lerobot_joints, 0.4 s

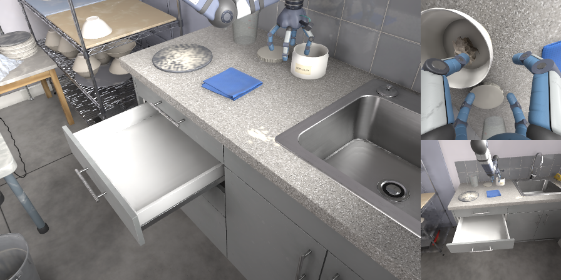R joints -2 40 74 1 -114 -137, 502 19 992, 0 0 -100, -75 66 1, 106, tips 0 -61 147, 61 0 147, 0 61 146, -61 0 147. Torso joints 558. Base. Camera -130 -999 1555, 23 74 -64, 94 -34 -5
{"j1.pos": -2.2, "j2.pos": 40.1, "j3.pos": 73.5, "j4.pos": 0.7, "j5.pos": -113.8, "j6.pos": -137.3, "grip.pos": 71, "thumb_x.pos": 0.0, "thumb_y.pos": -61.1, "thumb_z.pos": 147.0, "index_x.pos": 61.0, "index_y.pos": 0.2, "index_z.pos": 146.6, "middle_x.pos": 0.0, "middle_y.pos": 61.0, "middle_z.pos": 146.4, "ring_x.pos": -61.1, "ring_y.pos": -0.1, "ring_z.pos": 146.9, "t1.pos": 557.9, "forward.pos": 0.0, "left.pos": 0.0, "turn_left.pos": 0.0}

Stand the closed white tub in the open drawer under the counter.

{"j1.pos": -6.0, "j2.pos": 47.1, "j3.pos": 66.3, "j4.pos": 0.3, "j5.pos": -113.2, "j6.pos": -136.8, "grip.pos": 94, "thumb_x.pos": 0.0, "thumb_y.pos": -79.4, "thumb_z.pos": 147.1, "index_x.pos": 79.8, "index_y.pos": 0.2, "index_z.pos": 146.7, "middle_x.pos": 0.0, "middle_y.pos": 79.8, "middle_z.pos": 146.6, "ring_x.pos": -79.8, "ring_y.pos": 0.0, "ring_z.pos": 147.0, "t1.pos": 557.9, "forward.pos": 0.0, "left.pos": -0.2, "turn_left.pos": 0.0}
